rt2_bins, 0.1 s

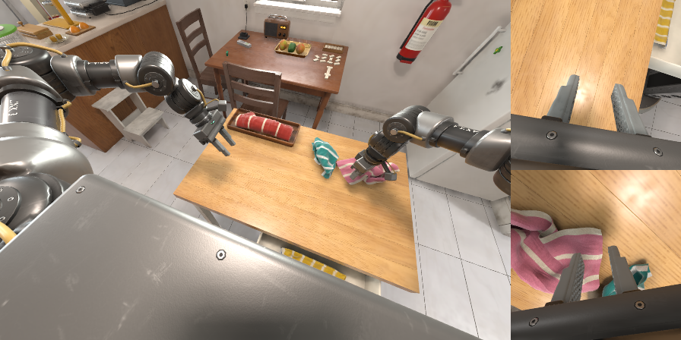R 607 -229 918, 7 -3 -100, -79 61 -8, 31. L 444 258 1054, 1 -57 -82, -100 -8 5, 41. Base. Camera 114 26 1521, 50 20 -84, 37 -93 0

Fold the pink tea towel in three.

0 129 128 120 128 129 126 183 128 128 128 128 128 128 160 128 128 128
